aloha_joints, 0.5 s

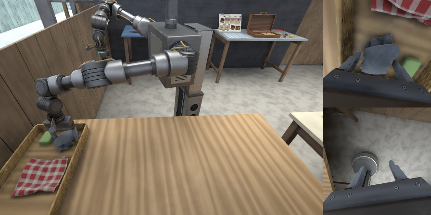R joints 120 41 -117 128 -71 13 -14, 429 -279 201, 0 0 -100, 13 -99 0, 66. L joints 90 4 -123 41 -67 24 29, 674 194 43, 0 0 -100, 97 -22 0, 91. Torso joints 727. Base. Camera 402 881 683, -27 -75 -61, -95 32 3
[1.565, 0.078, -2.141, 0.713, -1.167, 0.416, 0.498, 0.83, 2.092, 0.723, -2.046, 2.234, -1.246, 0.235, -0.240, 0.60, 0.727, 0.000, 0.000, 0.000]

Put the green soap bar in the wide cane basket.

[1.793, 0.189, -2.089, 0.934, -1.310, 0.457, 0.522, 0.83, 2.089, 0.723, -2.047, 2.235, -1.245, 0.232, -0.239, 0.60, 0.729, 0.000, 0.000, 0.000]
